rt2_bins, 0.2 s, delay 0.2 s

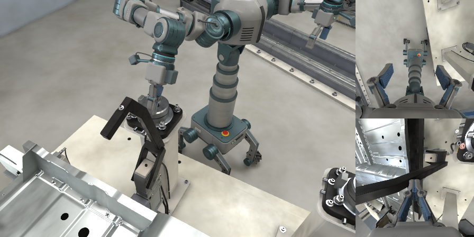R 244 -681 1109, 15 -48 -87, -27 82 -50, 0. L 380 26 1106, 0 -1 -100, 0 -100 1, 96. Base. Camera 702 -990 1628, -52 47 -71, 67 74 0

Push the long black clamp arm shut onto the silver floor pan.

0 132 117 127 126 127 127 255 128 128 128 128 128 128 0 128 128 128
